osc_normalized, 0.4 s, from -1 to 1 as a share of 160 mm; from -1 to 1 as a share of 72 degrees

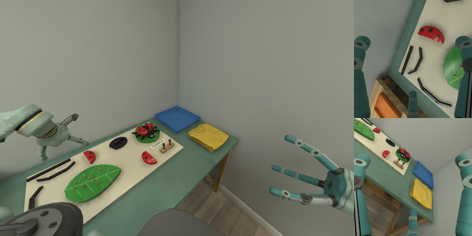R 425 -119 292, 23 97 -12, 96 -20 18, 142, tips 0 -82 147, 71 41 147, -71 41 147. L 212 667 217, 24 56 -79, 60 -73 -33, 142, tips 0 82 147, 71 -41 147, -71 -41 147. Base. Camera 102 43 584, 75 40 -53, 47 -88 0

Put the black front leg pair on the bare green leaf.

[0.000, 0.000, 0.000, 0.000, 0.000, 0.000, -1.00, 0.000, 0.000, 0.000, 0.000, 0.000, 0.000, 0.000, 0.000, 0.000, -0.259, 0.075, -0.125, -0.021, -0.004, 0.106, -1.00, 0.000, 0.000, 0.000, 0.000, 0.000, 0.000, 0.000, 0.000, 0.000, 0.000, 0.000, 0.000]
